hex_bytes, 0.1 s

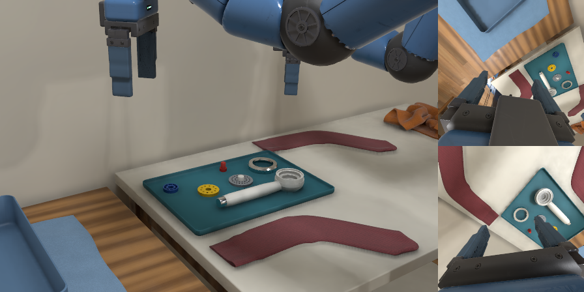R 175 337 1194, 0 100 0, -11 0 -99, 94. L -123 218 781, 0 100 0, 21 0 98, 94. Base. Camera 547, 1 39 92, 100 -2 0

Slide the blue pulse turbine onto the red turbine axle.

71E8817FF80380269F6CF800800800800800800000800800800
